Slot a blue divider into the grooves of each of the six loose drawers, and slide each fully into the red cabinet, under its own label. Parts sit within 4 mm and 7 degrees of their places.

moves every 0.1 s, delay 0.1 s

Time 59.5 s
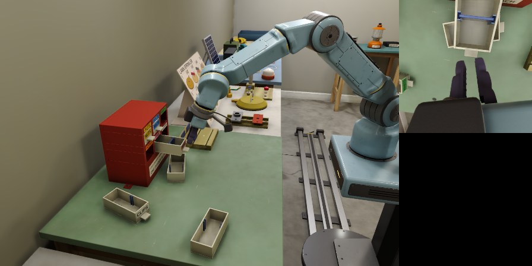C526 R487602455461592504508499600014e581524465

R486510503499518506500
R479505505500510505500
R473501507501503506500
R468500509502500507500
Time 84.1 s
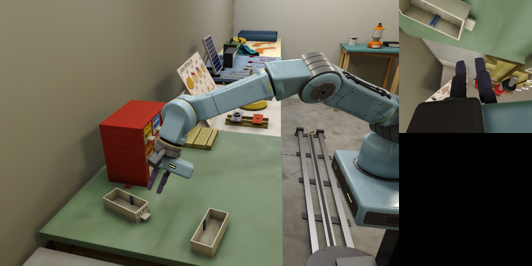C526 R462608403463585463593530477014e559550429

R483514502480522483500
R490514501488513489500
R495513500495505496500
R499507499
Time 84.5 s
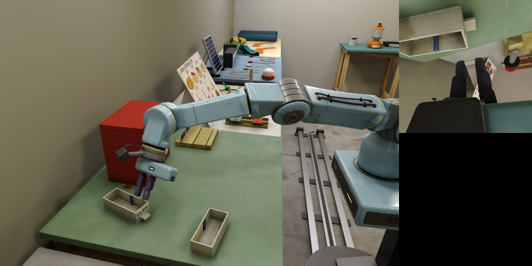C526 R456614404470582452585500448014e552564435

R499503500500500500500
hold
R500501501
hold
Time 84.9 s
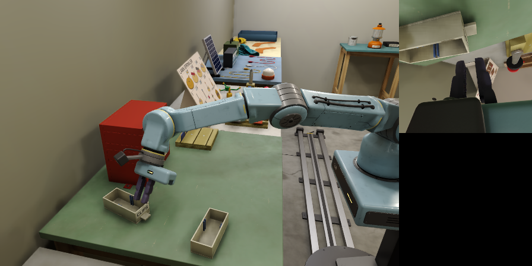C526 R456615404470582451585500447014e552565435

hold
R500504500
R500508500499500500500
R500511499
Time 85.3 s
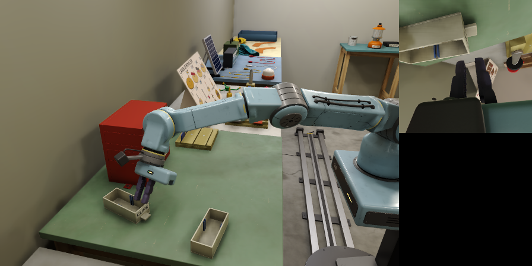C526 R456617404470582451585500448014e552565435

R501511499
R501512499
R501513500
R501512500
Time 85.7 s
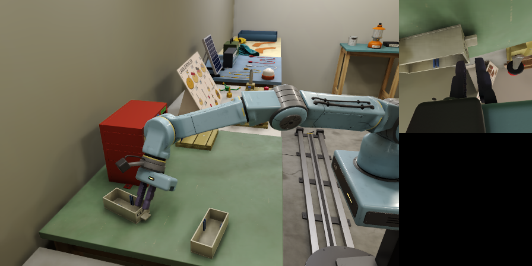C526 R456622403470582451585500448014e552567435

R501507500500500500486
R500504500
R500503500
hold
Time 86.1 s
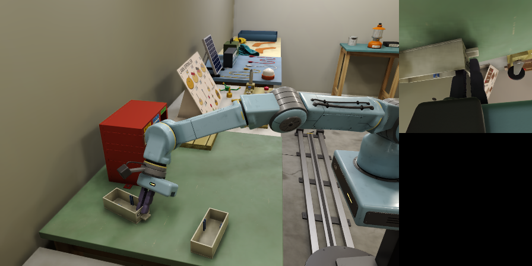C526 R457625403470582451585500448002e552568435

hold
R500499500
R501495500
R504488501
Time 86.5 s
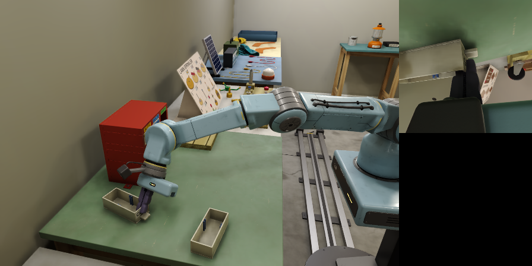C526 R457625403470582451585500447002e552567435

R509482503500501500500
R518485505500502500500
R526491506500502500500
R530494507500503500500
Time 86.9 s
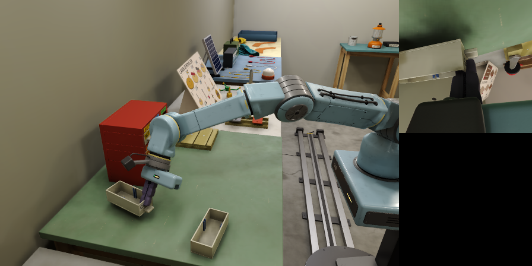C526 R462619405469581451584500446002e557551432

R534497510501504500500
R539499512501504500500
R540500520500504499500e521463503
R535501532500505499500
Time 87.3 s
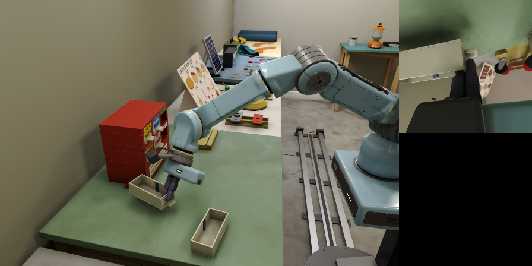C526 R478617409465581453581500441002e567533432

R528502543500505499500
R520502551500505499500
R515502556500505499500
R514501557500505500500
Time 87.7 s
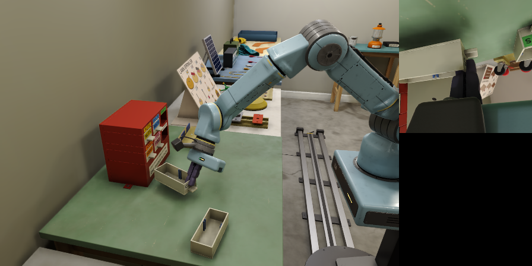C526 R489618429462581456576499435002e570524443

R514502556500506500500
R514503553501506500500
R511505545501504500500
R508509532500503500500
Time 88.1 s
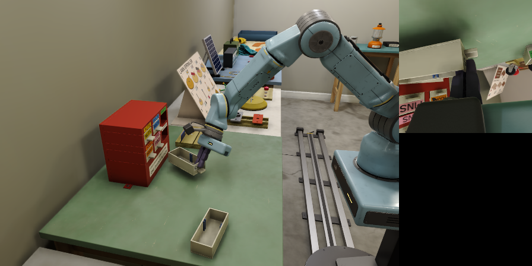C526 R495619453459581459570500429002e571521455

R504512518
R502512507
R501510502
R500506500
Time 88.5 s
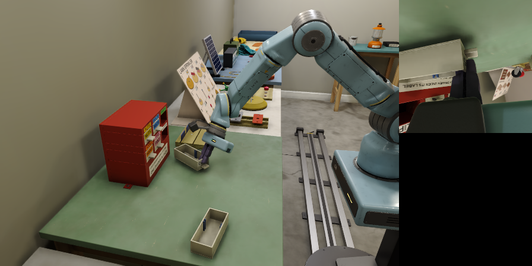C526 R497624460458581460569500427002e569523458

R500502499500500500510
R500500500500500500508
R500499500
hold
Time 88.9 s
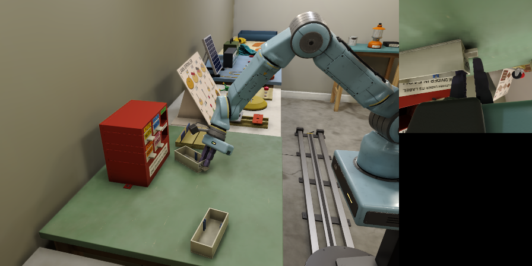C526 R497625460458581460569500427015e569523458

hold
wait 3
R499497500
R499493502
R498487508501498500500
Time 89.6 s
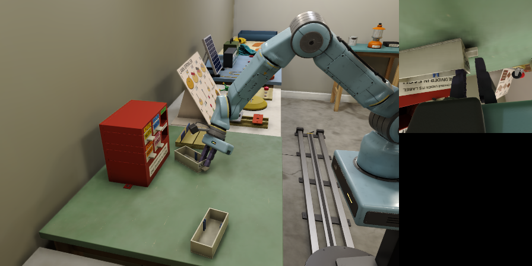C526 R497624460458581460569500427014e570522458

R497483516502495499500
R495484531504491498500
R491487546505486497500
R486490555505483497500
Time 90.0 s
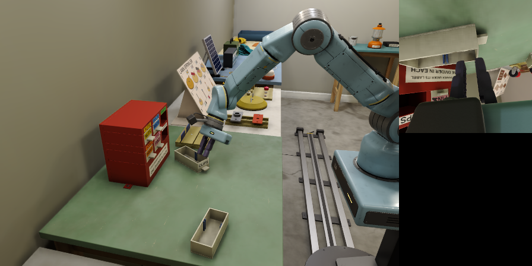C526 R495617471464584460576502435014e569523465

R483493555505482497500
R481495547505484497500
R479496540504486498500
R479497534503487498500
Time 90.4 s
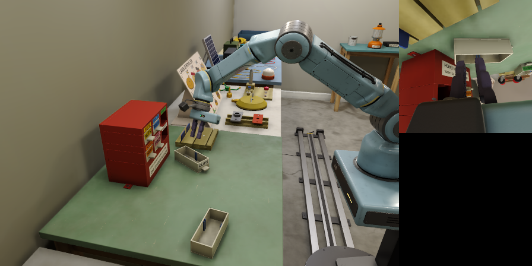C526 R488614493478588459590502456014e562536479

R481499530502489498500
R484501524501491499500
R486502521501491499500
R490505516500494499500
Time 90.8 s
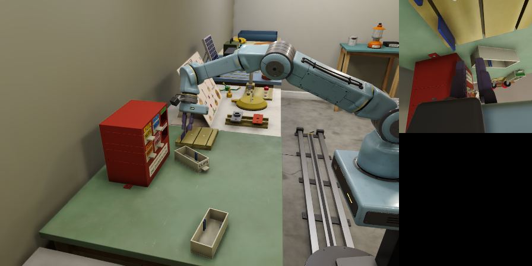C526 R480613505488590458596500472014e556553490

R494508509500497500500
R497506503
R499504500
hold
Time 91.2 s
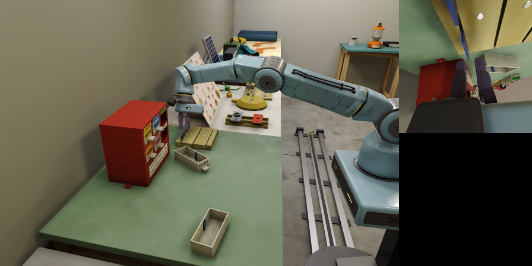C526 R478616509490590458597500476014e555560493

hold
R500504500
R500508500
R501511500
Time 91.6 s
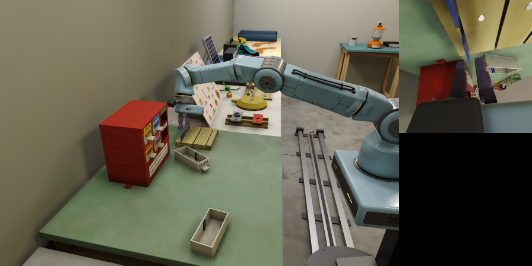C526 R478618509490590458597500476014e555560493

R501511499
R501509499
R501507500500500500486
R501504500
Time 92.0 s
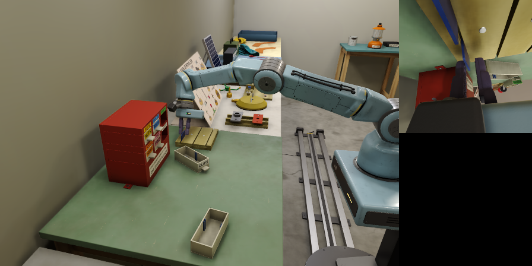C526 R479622509490590458597500476014e555561493

R500502500
R500501500
R500501500
hold
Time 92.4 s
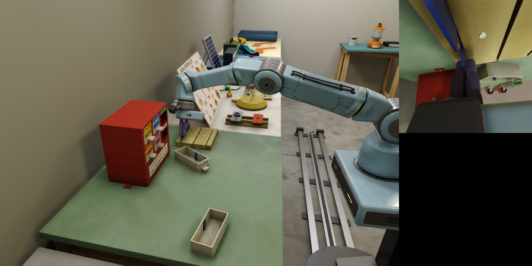C526 R479623509490590458597500476002e555561493

hold
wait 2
R500498500
R500494500
R501485499
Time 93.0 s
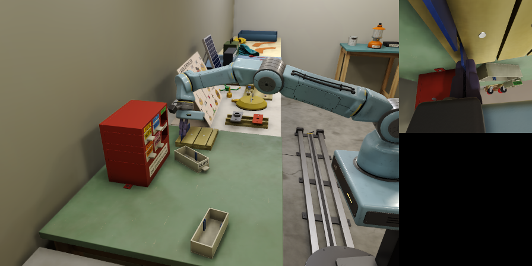C526 R479622509490590458597500476001e555560493

R503478497500502500500
R510478492500505500500
R517483488500508500500
R521488482500510500500e513455473
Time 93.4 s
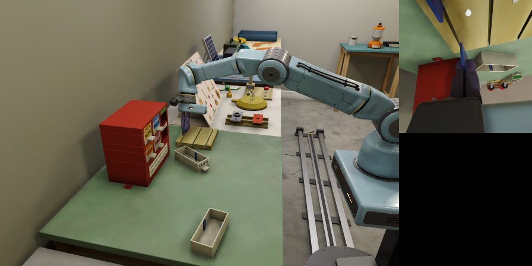C526 R483613506487590459595500469001e558546488

R521494474500513500500
R519499468500516499500
R511500460500518499500
R501500452500520500500
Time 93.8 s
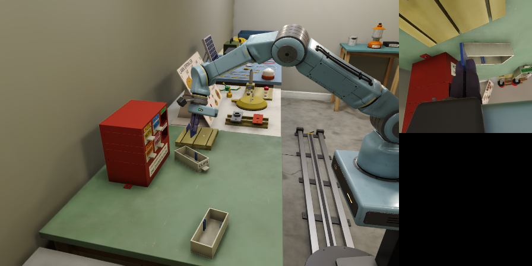C526 R490612492478590463585499448001e564530473

R494501450501519500500
R492503456501517500500
R494505470500512500500
R497506484500506500500
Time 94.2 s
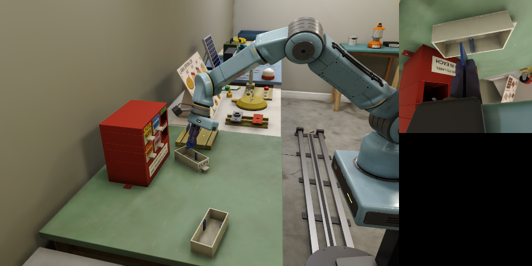C526 R487613473469590470570500428001e566527456

R498506494
hold
R500501499
hold
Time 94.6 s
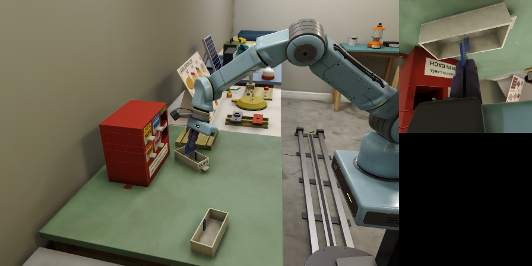C526 R487615471469590470568500427001e566527455

hold
R500501500
R501503499
R501505498
R501506498
R501509499
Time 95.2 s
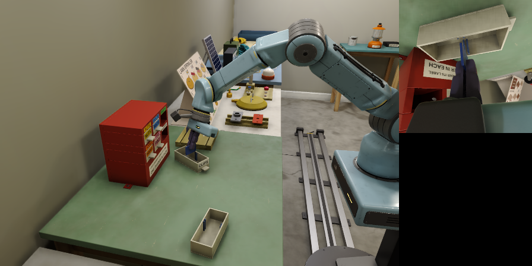C526 R487616470469590470569500427001e566528455

R501511500499500500500
R500514500
R500516500
R500514500
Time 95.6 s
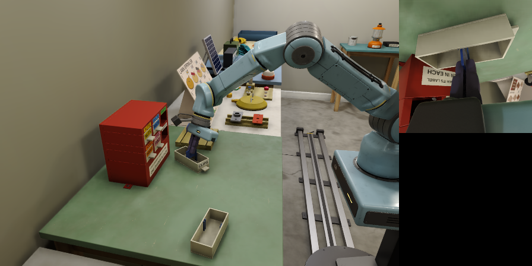C526 R487621470469590470569499427001e564531456

R500511500
R500507500
R500504500500500500510
R500500500500500500508
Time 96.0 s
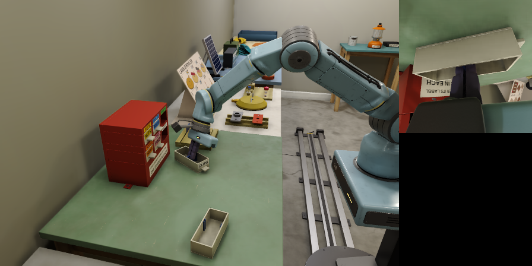C526 R487625470469590470569499427001e563532456

R500499499
hold
R500499500
hold
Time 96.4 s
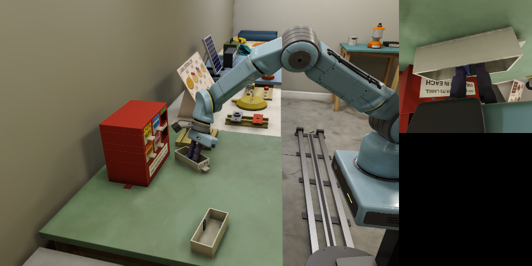C526 R487625470469590470569499427014e563532456

hold
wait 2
R500497500
R499493500501499500500
R500486500504496501500
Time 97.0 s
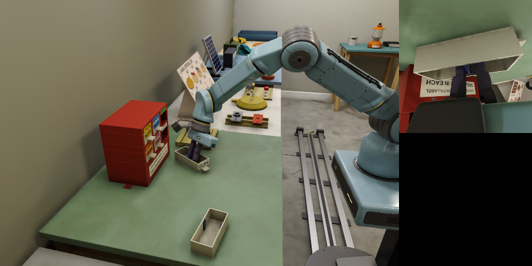C526 R487624470469590470569499427014e563531456

R503481499508491503500
R507481497515481505500
R509483494523470506500
R510486492528464506500
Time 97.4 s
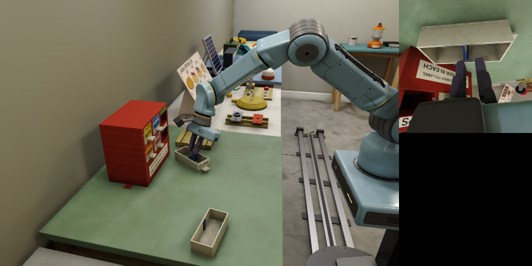C526 R489617469469593479582515445014e569524451

R510490490530461504500
R505497489531460501500
R499503487531460498500
R495508485530461495500
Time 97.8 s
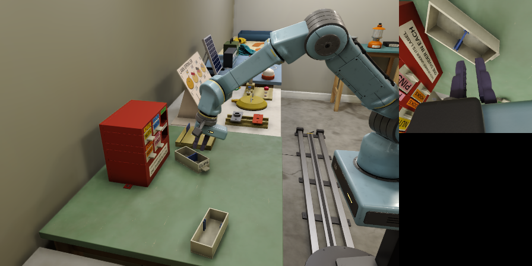C526 R492614465470595504595530511014e573522439

R493510485529462494500
R493511488524470493500
R496510491518479494500
R498506496510489497500
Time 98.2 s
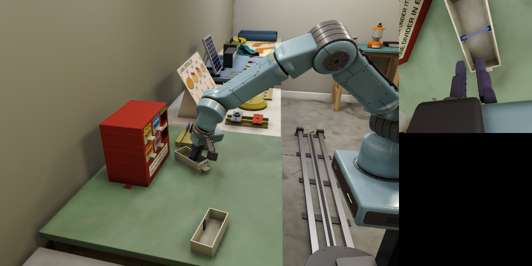C526 R490618459471592527577506563014e572529427

R499504498503496499500
hold
hold
R501500500
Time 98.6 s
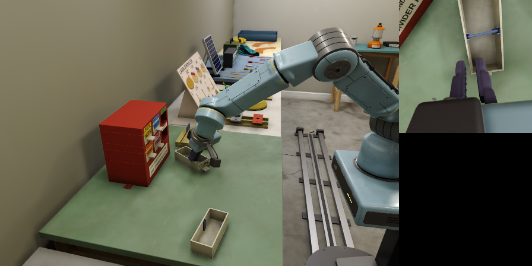C526 R489619459471591530572501569014e572530426

hold
hold
R501503500
R503507499
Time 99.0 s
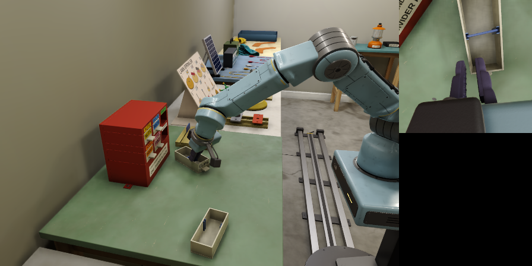C526 R490619459470591530573501569014e572530426

R503511499
R501512500
R500511501
R501508501500500500486
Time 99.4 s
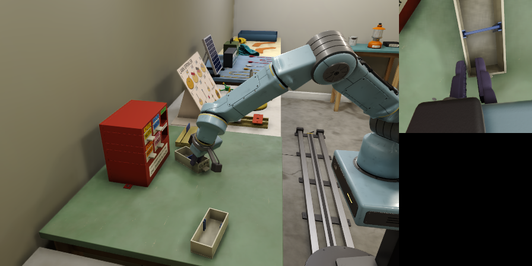C526 R490624459471591530573501569014e570532426

R501505500
R500503500
hold
hold
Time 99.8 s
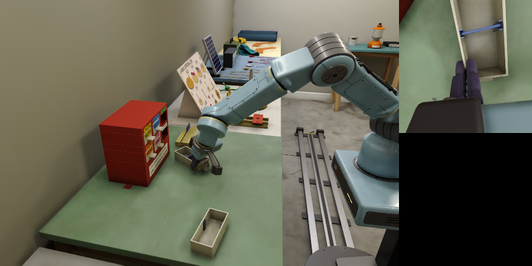C526 R491626459471591530573501569002e570533426

hold
hold
R500499500500500500500
R500495500
R500484501500499500500
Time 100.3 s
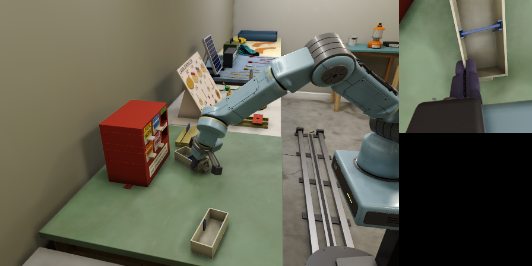C526 R491625459471591530573501569002e570532426

R500474502500497501500
R502468504501488502500
R504467507503479503500
R503472511503473504500
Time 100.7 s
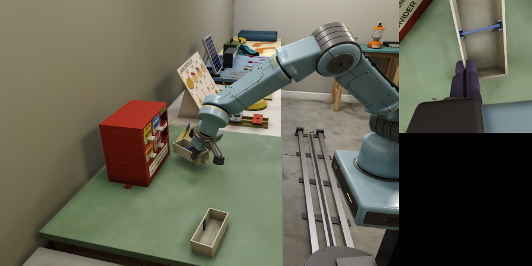C526 R491614460465590527563501578002e577521432

R500480511502473504500
R496487509501481503500
R494494505501490502500
R495499501
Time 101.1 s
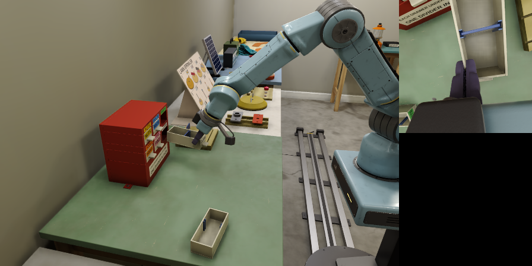C526 R491606465453587516534501594002e580514446

R497500501
hold
hold
hold
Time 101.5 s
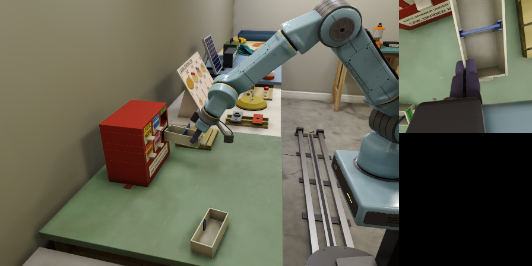C526 R490606465453587516533501594002e579514446

hold
R498501500
R497503500501501500500
R496503500
R496503499
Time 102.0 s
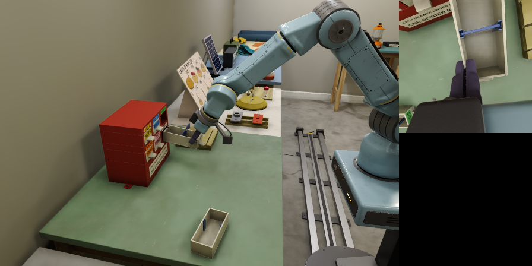C526 R488607465453587517533500594002e578515445

R496503499
R496503498
R497502499
R497501500499499499500
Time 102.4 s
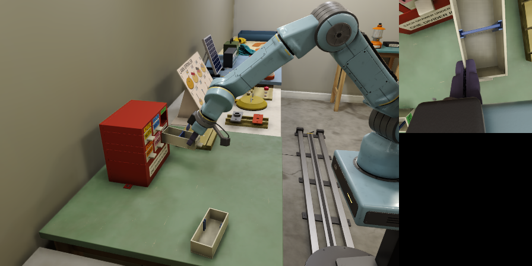C526 R487607464452586517534500594002e577517444

R496499502499498498500
R496498503499498498500
R497498504499497498500
R497498503500497498500
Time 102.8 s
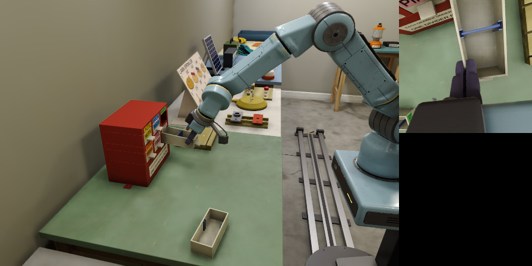C526 R486607465454588514531501595002e576517448

R496498504500498498500
R497498503499498499500
R496499503499498499500
R496499503500498499500
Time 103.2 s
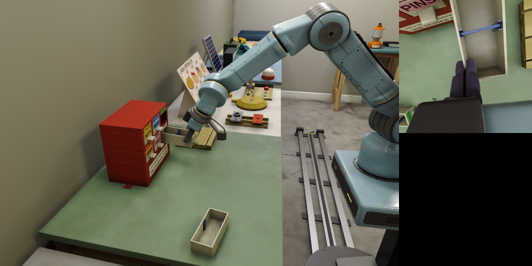C526 R484606467456589512528501596002e575517451

R496499502
R495499502500499500500
R496500502500499500500
R496500502500499499500
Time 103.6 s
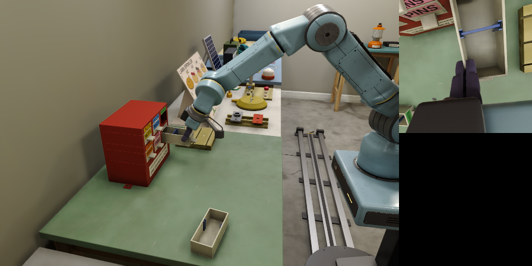C526 R482606468456589511526500597002e574518452

R496500502500499499510
R497500501500500500508
R498500500500500500500
hold
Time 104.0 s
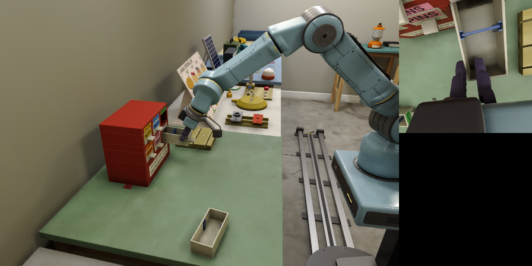C526 R481606468457589511525500597014e573519453

hold
hold
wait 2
R500496499
R501493499
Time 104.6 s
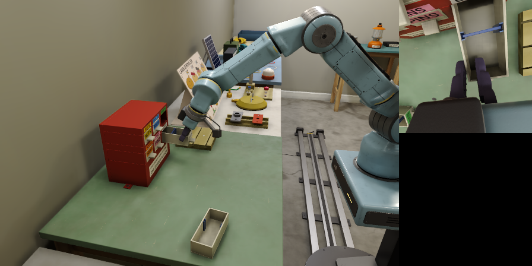C526 R481605468457589511525500597014e573519453

R505488499
R511487500
R519491502500500499500
R523499504499500498500
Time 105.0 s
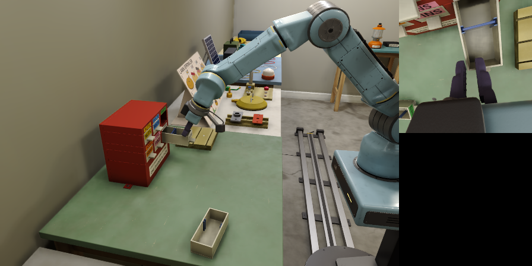C526 R486601468457590511525500597014e577514453

R518506506
R510511506
R498512505
R487509505500500501500
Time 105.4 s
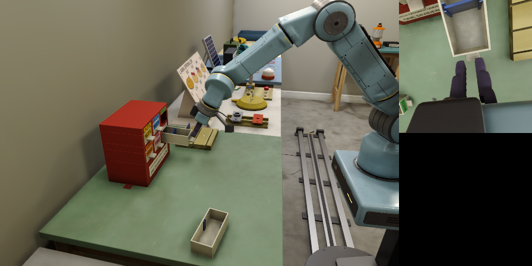C526 R490604470458590510525501597014e578513455

R478504507501500503500
R470501509502500505500
R467500509502500507500
R468499507502500508500
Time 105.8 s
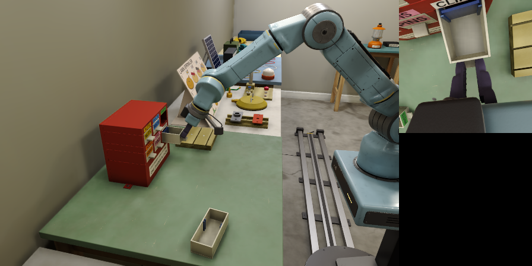C526 R479605474452587512525500597014e572519456

R472500506501500507500
R476500506501500506500
R484499505501500504500
R490500502
